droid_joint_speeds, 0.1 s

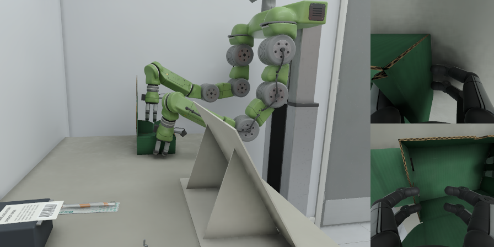R joints -6 0 69 49 125 148 42, 554 -124 104, 7 10 -99, 6 99 10, 44, tips 18 -30 131, 18 30 130, -18 30 131, -18 -30 131. L joints -5 1 23 92 154 126 55, 530 85 6, 22 -33 -92, 6 95 -32, 6, tips 18 4 123, 18 -18 125, -18 -17 129, -18 5 126. Torso joints 634. Base. Camera 605 1213 364, -16 -97 -20, -99 16 1

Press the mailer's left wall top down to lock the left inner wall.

[-0.40, 0.16, -0.68, 0.73, 0.45, -0.59, 1.29, 0.65, 0.000, 0.000, 0.000, 0.000, 0.000, 0.000, 0.000, 0.000, 0.000, 0.000, 0.000, 0.000, 0.00, 0.00, 0.00, 0.00, 0.00, 0.00, 0.00, 1.00, 0.000, 0.000, 0.000, 0.000, 0.000, 0.000, 0.000, 0.000, 0.000, 0.000, 0.000, 0.000, 0.000, 0.000, 0.000, 0.00]
